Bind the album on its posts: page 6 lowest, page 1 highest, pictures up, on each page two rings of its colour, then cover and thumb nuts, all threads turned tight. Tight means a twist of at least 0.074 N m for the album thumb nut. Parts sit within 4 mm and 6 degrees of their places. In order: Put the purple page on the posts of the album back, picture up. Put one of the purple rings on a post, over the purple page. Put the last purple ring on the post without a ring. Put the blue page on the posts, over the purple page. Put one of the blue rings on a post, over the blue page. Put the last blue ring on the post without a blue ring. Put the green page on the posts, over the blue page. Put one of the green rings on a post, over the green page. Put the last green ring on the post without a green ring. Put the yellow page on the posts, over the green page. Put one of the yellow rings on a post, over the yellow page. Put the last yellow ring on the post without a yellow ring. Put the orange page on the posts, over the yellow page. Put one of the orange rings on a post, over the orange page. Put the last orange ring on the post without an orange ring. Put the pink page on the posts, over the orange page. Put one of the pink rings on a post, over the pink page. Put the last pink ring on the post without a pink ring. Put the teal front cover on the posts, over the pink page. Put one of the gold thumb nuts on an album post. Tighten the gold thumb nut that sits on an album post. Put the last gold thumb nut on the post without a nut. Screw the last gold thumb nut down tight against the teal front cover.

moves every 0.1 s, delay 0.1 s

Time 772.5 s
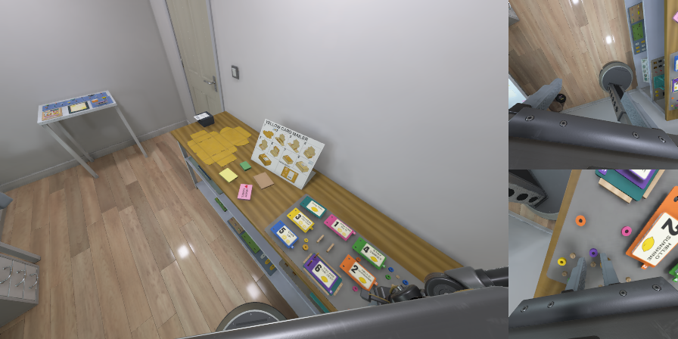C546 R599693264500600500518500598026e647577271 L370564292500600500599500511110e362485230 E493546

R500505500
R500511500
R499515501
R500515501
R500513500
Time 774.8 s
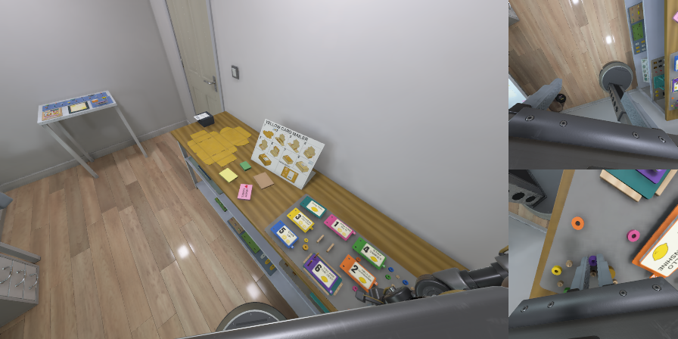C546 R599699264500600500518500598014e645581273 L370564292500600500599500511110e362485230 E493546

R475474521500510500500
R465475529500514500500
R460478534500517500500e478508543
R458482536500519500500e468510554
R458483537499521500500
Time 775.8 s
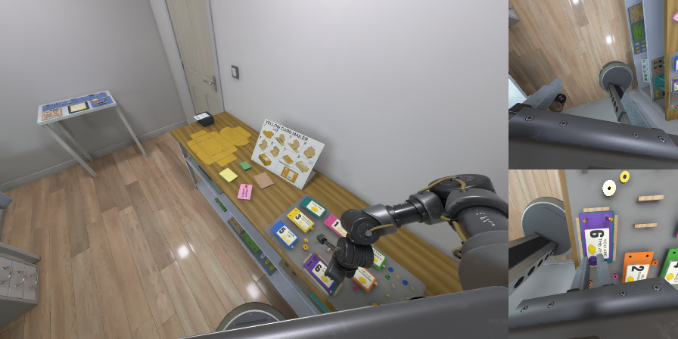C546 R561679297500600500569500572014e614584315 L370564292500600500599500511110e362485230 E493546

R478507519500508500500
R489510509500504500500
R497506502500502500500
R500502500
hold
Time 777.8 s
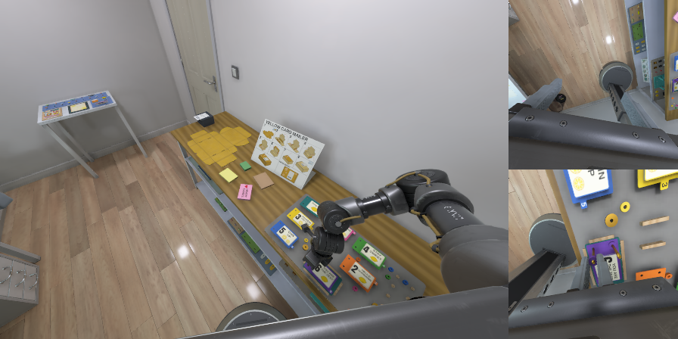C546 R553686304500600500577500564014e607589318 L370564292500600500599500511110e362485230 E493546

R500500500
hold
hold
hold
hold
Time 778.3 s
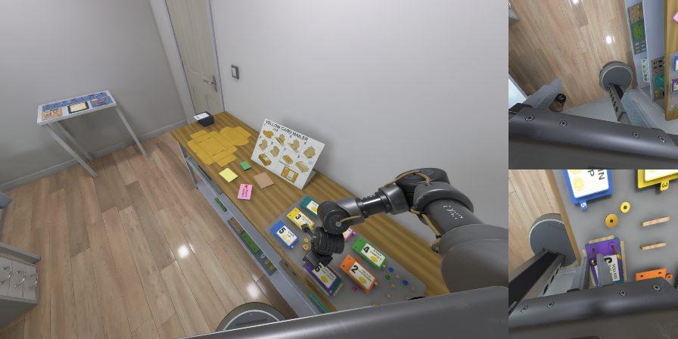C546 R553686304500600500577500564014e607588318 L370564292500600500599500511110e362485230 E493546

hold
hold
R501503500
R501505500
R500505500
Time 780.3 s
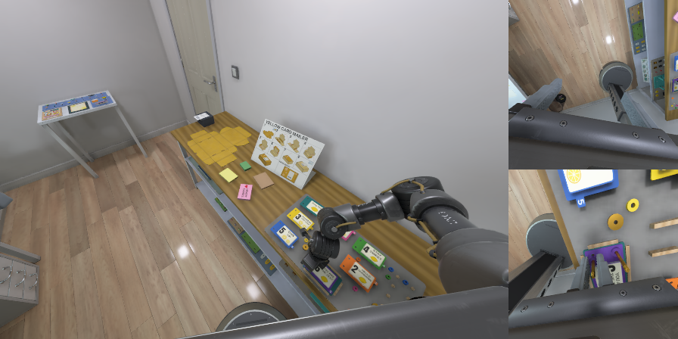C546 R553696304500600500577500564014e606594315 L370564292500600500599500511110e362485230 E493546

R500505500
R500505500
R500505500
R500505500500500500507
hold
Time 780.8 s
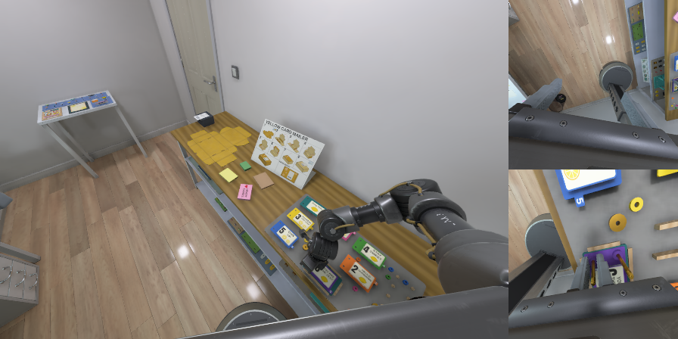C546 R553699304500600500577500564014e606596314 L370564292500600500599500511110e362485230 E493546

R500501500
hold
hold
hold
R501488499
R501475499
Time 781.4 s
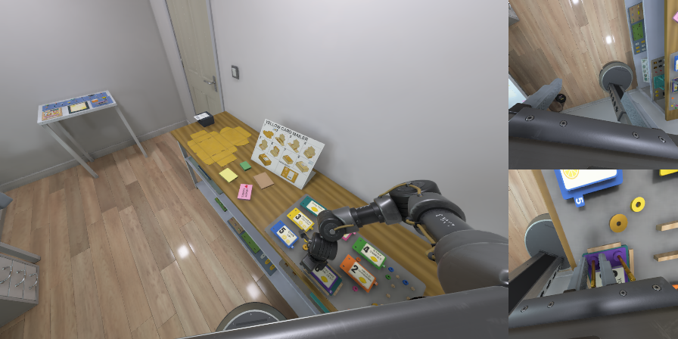C546 R553696303500600500577500564021e606595314 L370564292500600500599500511110e362485230 E493546

R500462501
R499456501
R496457506
R491466513500500500540
R483479525500500500540
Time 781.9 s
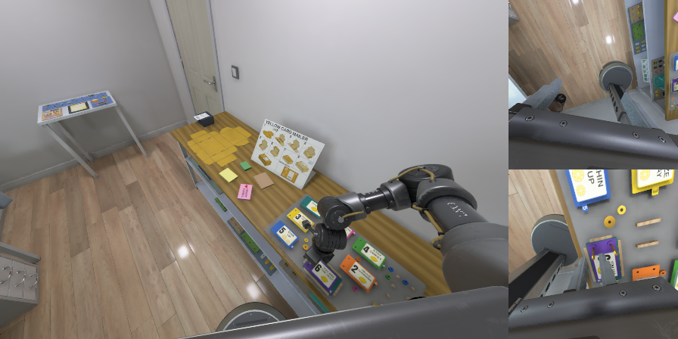C546 R551678306499600500577500564021e606583320 L370564292500600500599500511110e362485230 E493546

R476491537499500499540
R471501543499500499537
R469507544
R469512544
R471516542e467503511
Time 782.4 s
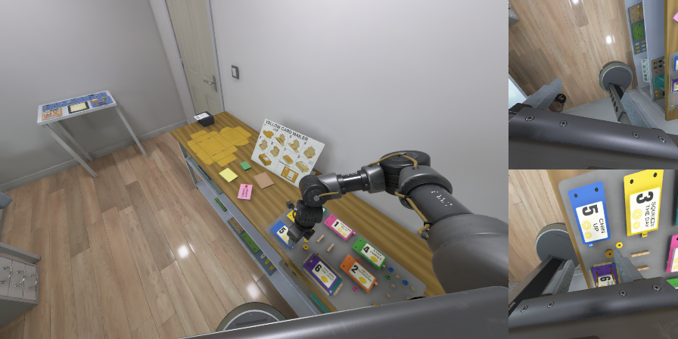C546 R537678327500600499577500564071e591581328 L371564292500600500599500511110e363485230 E493546

R475521538
R479525533
R485526521
R493523510
R499514503
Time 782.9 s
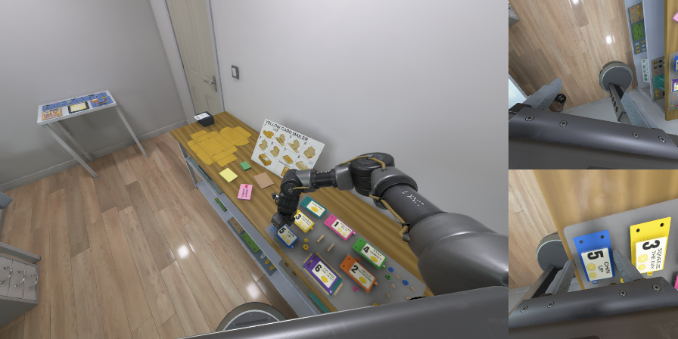C546 R528690341500600499577500564071e577587330 L371564292500600500599500511110e363485230 E493546

hold
hold
hold
R500507500
R501513500
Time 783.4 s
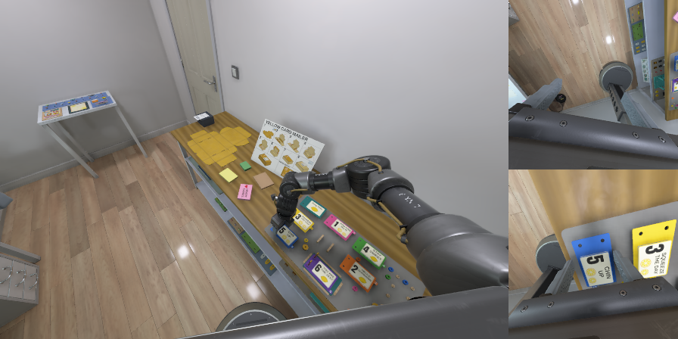C546 R528692342500600500577500564071e577589330 L370564292500600500599500511110e362485230 E493546

R501515500
R501511501
hold
R500501500
hold
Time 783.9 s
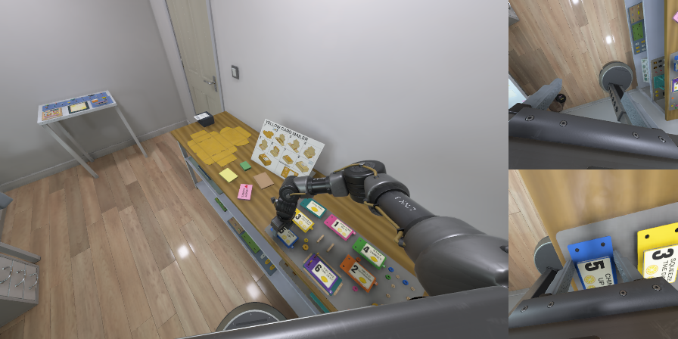C546 R528697342500600500577500564071e575591329 L370564292500600500599500511110e362485230 E493546

R500500500501500500487
hold
R500500500500500500500
R500500500
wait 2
R501489499
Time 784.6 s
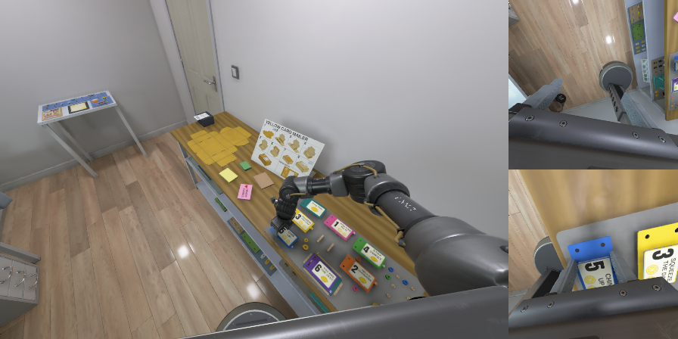C546 R528697342500600500577500564060e576592329 L370564292500600500599500511110e362485230 E493546

R502476498
R506463494
R511457486
R521460476
R529469467
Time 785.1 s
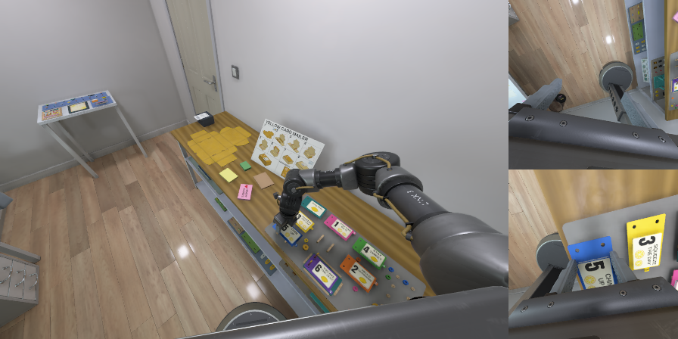C546 R531681338500600501577500564060e586581330 L370564292500600500599500511110e363485230 E493546

R535482461
R537493458
R538500456e538500482
R537503456e536502480
R535507458499501500500e535506477
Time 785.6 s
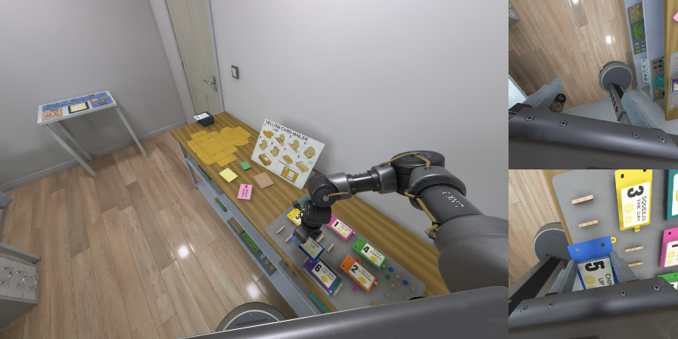C546 R549675317500600501577500564060e606580322 L370564292500600500599500511110e362485230 E493546

R531511463e532509476
R523515473
R514515485
R506510494
hold
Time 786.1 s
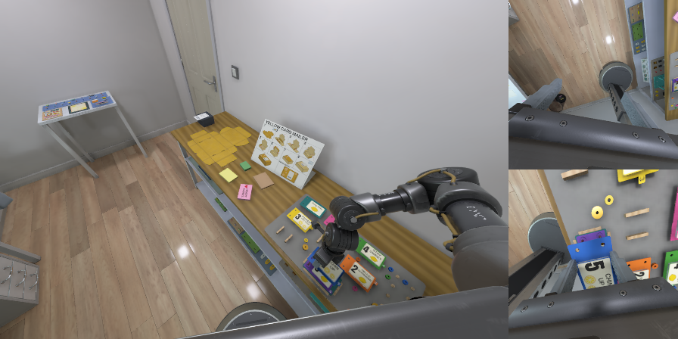C546 R561681303500600500577500563060e616584313 L370564292500600500599500511110e362485230 E493546

hold
R500500500
hold
R501502499
R500504499
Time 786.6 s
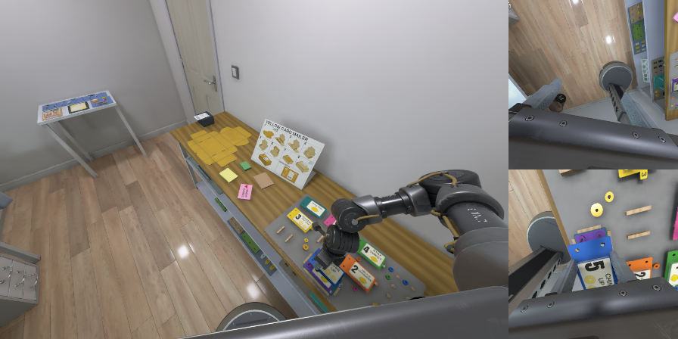C546 R562681303500600500577500563060e616584313 L370564292500600500599500511110e362485230 E493546

R500504500
R499503501
R500503500
R500504499
R501505499
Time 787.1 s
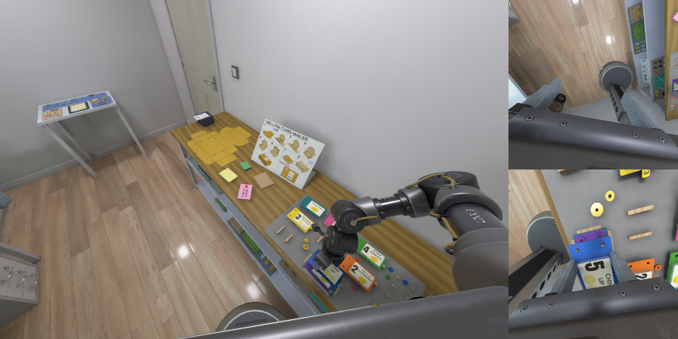C546 R562684302500600500577500563060e616586312 L370564292500600500599500511110e362485230 E493546

R500505500
R500506500
R500506500
R500506500
R500505500
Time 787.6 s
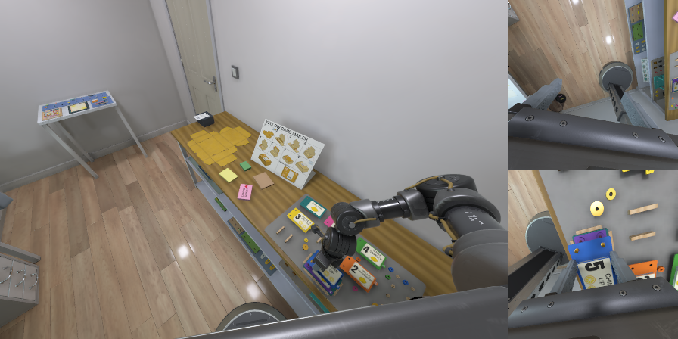C546 R562687302500600500577500563060e616587311 L370564292500600500599500511110e362485230 E493546

R500505500
R500505500
R500506500
R500506500
R500506500
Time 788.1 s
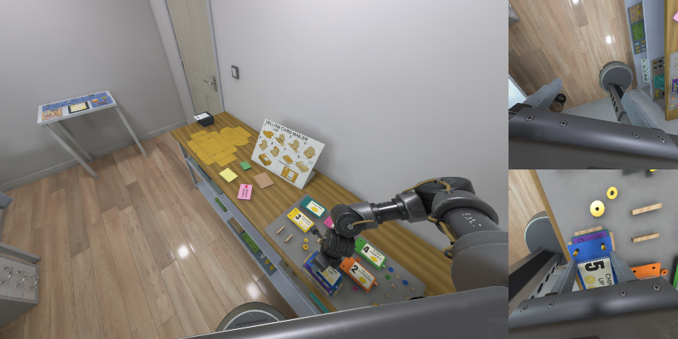C546 R562690302500600500577500563060e616589310 L370564292500600500599500511110e362485230 E493546

R499506500
R499506500
R500505500
R501505500
R501506500
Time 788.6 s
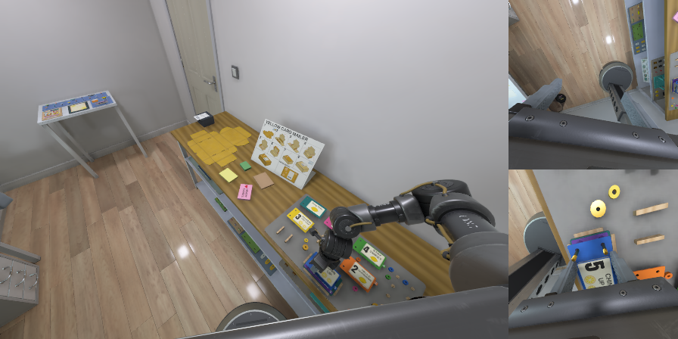C546 R562693302500600500577500563060e615591310 L370564292500600500599500511110e362485230 E493546

R500506500
R500505500
R500505500
R500506499
R500506499
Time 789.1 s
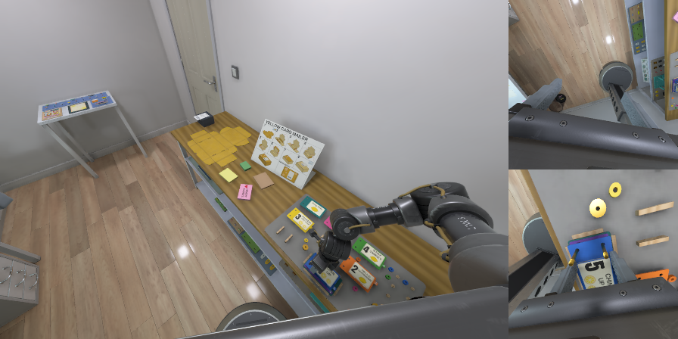C546 R562696303500600500577500563060e615593309 L370564292500600500599500511110e362485230 E493546

R500505500500500500508
R500504501
R500502500
hold
hold
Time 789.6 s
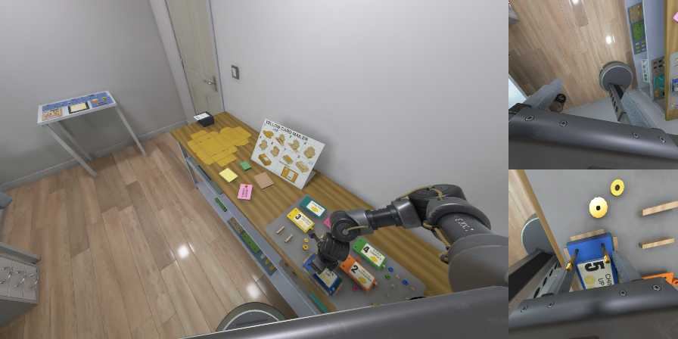C546 R562698302500600500577500563068e614594309 L370564292500600500599500511110e362485230 E493546

hold
R500487500
R500473500
R500461501e505476510
R502456500e506471511
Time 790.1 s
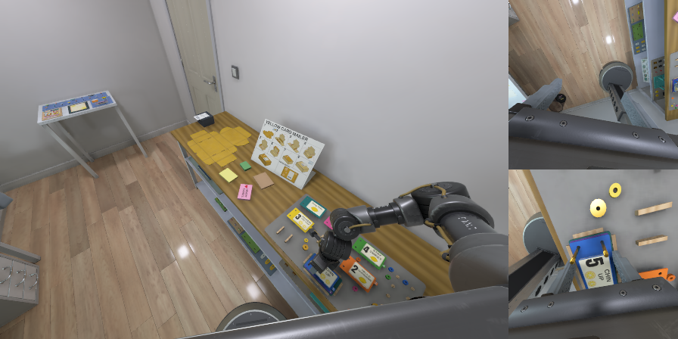C546 R562690302500600500577500563068e616588311 L370564292500600500599500511110e362485230 E493546

R513460500
R526471499500500500460
R541485498500500500460
R552496497500500500460
R557505497
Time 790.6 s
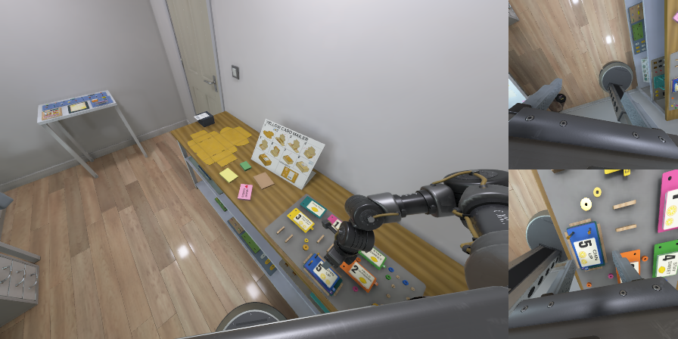C546 R574675302500600500577500564068e632576300 L371564292500600500599500511110e363485230 E493546

R557509497
R556510498500500500466
R555510498
R555510499
R556511498
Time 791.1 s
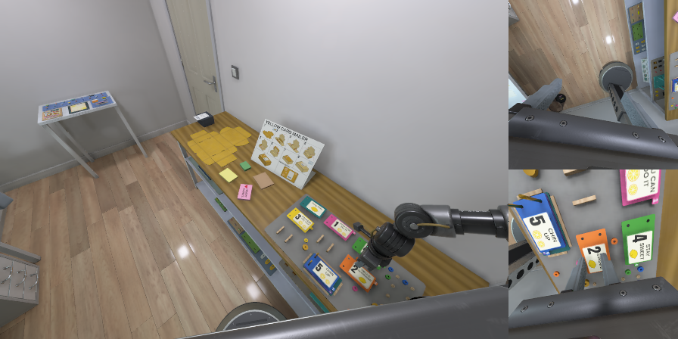C546 R604680300500600500577501563027e646568278 L370564292500600500599500511110e362485230 E493546

R556512498501499500500
R557513498
R553515498
R547518498
R533520499e497507507
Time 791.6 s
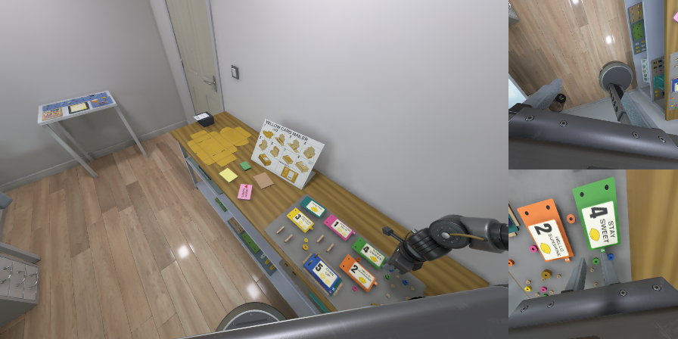C546 R632687299500600500577500564027e649566269 L370564292500600500599500511110e362485230 E493546

R520519500
R508511501
R502504499
hold
hold
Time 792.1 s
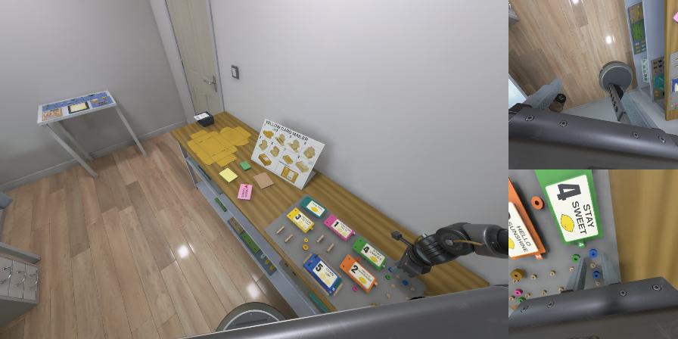C546 R640694299500600500577500564027e648568272 L370564292500600500599500511110e362485230 E493546

hold
R500506500
R500511500
R499515500
R499515500
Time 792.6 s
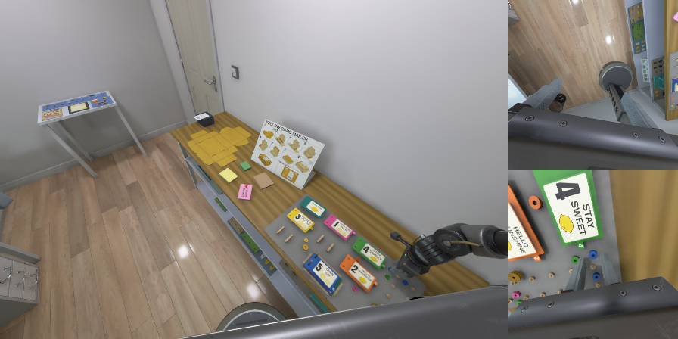C546 R640697299500600500577500564027e647571274 L370564292500600500599500511110e362485230 E493546

R500512499
R500508499
R500504500
hold
hold
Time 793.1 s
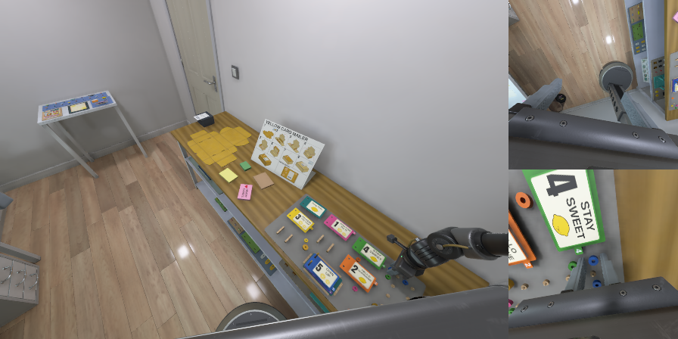C546 R640701299500600500577500564027e646573276 L370564292500600500599500511110e362485230 E493546

R500500500500500500485
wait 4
R500500500500500500495
hold
hold
R499489500
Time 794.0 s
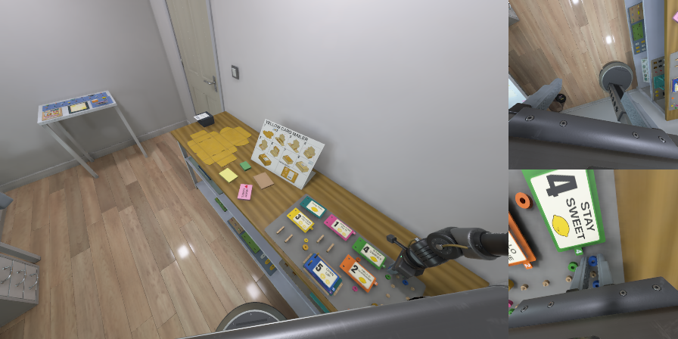C546 R640701299500600500577500564015e646574276 L370564292500600500599500511110e362485230 E493546

R496477500
R486466501
R474462503
R461467506
R452476508499500500500
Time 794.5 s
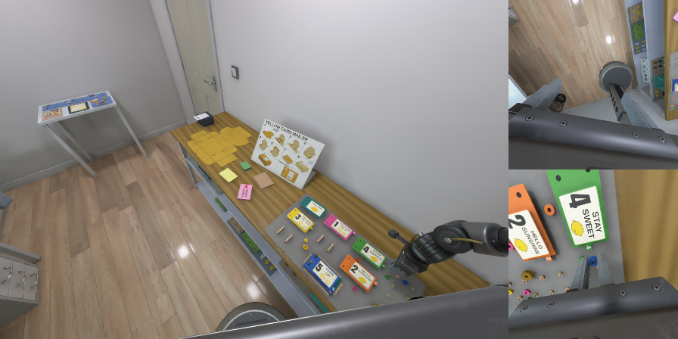C546 R632687300500600501577500564015e649565270 L370564292500600500599500511110e362485230 E493546

R446485508
R445490509
R444493509e485511533
R443494508e481513538
R443494507e477513541
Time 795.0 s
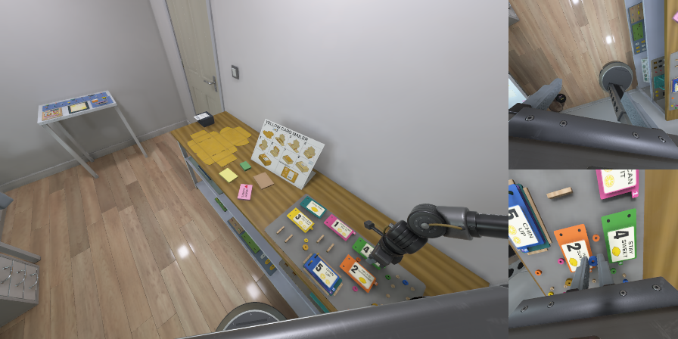C546 R604680304500600500577500564015e643569284 L370564292500600500599500511110e362485230 E493546

R444494507
R444494508
R444496508
R446499508
R452504507
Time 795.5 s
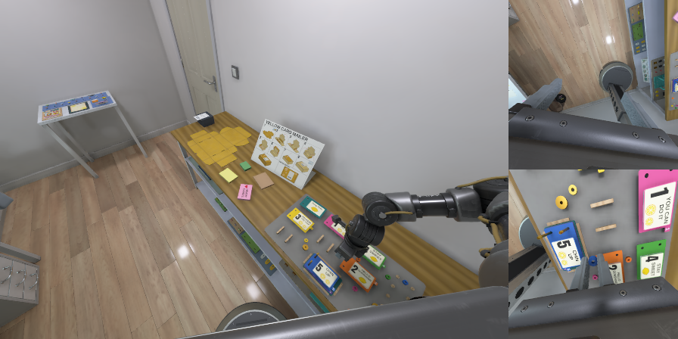C546 R575678309500600500577500564015e626578307 L370564292500600500599500511110e362485230 E493546

R466510505
R479513503
R492510501
hold
hold
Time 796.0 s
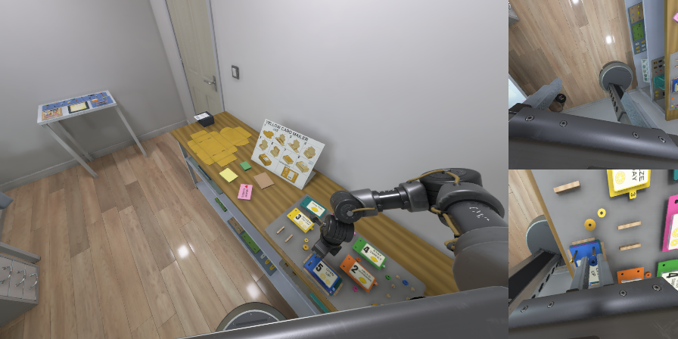C546 R562682311500600500577500564015e616583313 L371564292500600500599500511110e362485230 E493546

hold
hold
R499501499
R500503499
R500504500
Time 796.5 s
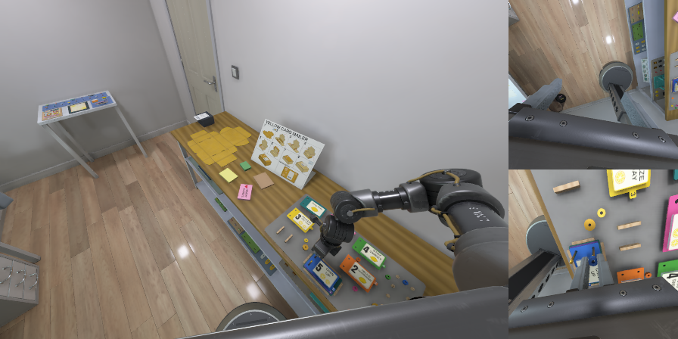C546 R562683311500600500577500564015e616584313 L371564292500600500599500511110e362485230 E493546

R500504500
R500503500
R500503500
R500504500
R500505500
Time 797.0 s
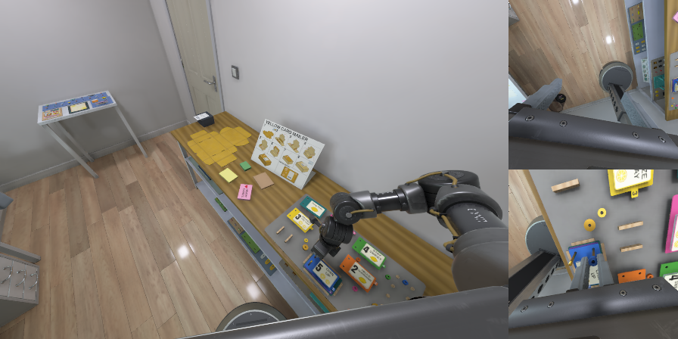C546 R562685311500600500577500564015e616585313 L370564292500600500599500511110e362485230 E493546

R500506500
R500506500e498501501
R500506499
R500505500
R500505500
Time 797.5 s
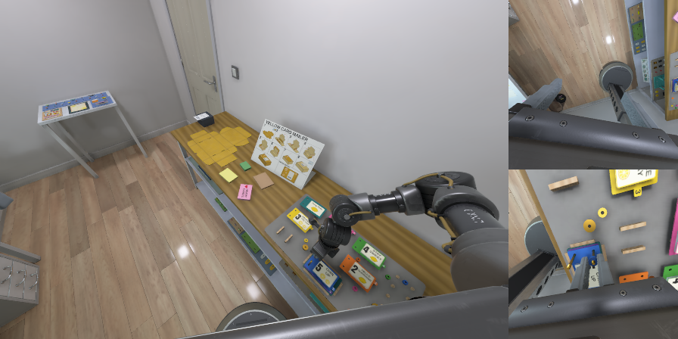C546 R562688311500600500577500564015e615586313 L370564292500600500599500511110e362485230 E493546

R500505500
R500506499
R501506500
R501505500
R500505500
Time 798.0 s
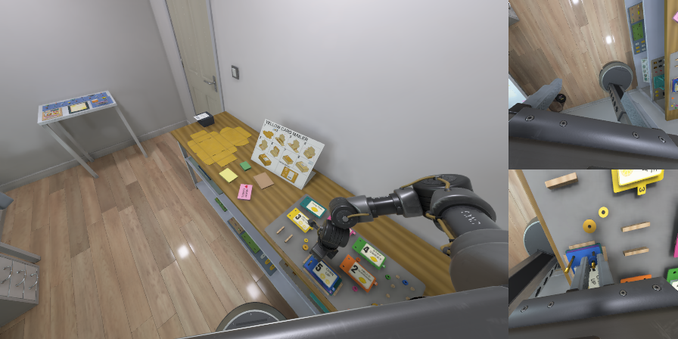C546 R562691311500600500577500564015e615588312 L370564292500600500599500511110e362485230 E493546

R500506500
R500506500
R500505500
R500505500
R500505500
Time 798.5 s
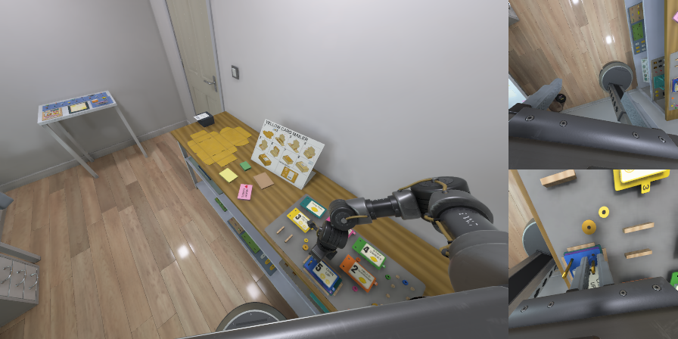C546 R562694311500600500577500564015e614590312 L370564292500600500599500511110e362485230 E493546

R500506500
R500506500
R500506500
R500505500
R500505499500500500510
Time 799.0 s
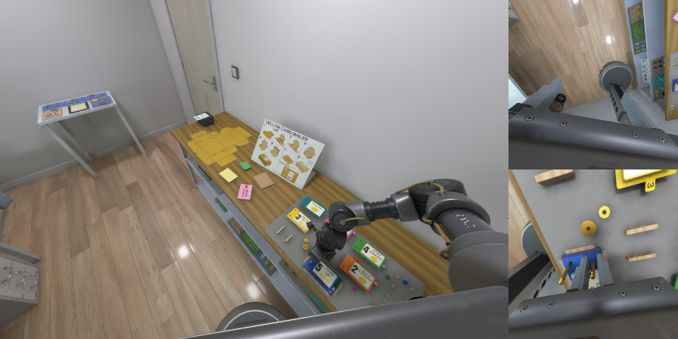C546 R562697311500600500577500564015e613592311 L370564292500600500599500511110e362485230 E493546

R500503500500500500507
R500502500
hold
hold
hold
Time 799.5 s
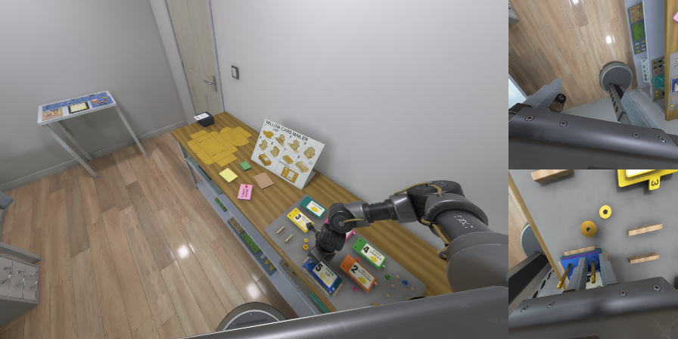C546 R562698311500600500577500564022e613592311 L370564292500600500599500511110e362485230 E493546

hold
hold
R500487500
R500473500
R500460500
R502456499
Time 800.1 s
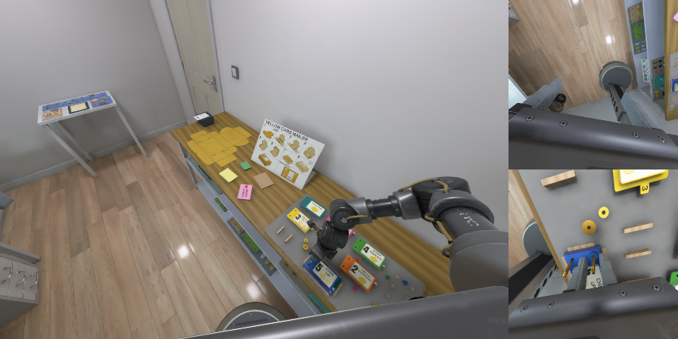C546 R562686311500600500577500564022e615587312 L370564292500600500599500511110e362485230 E493546

R511460497e514472501
R523470494500500500504
R539483490
R549495487
R554504485
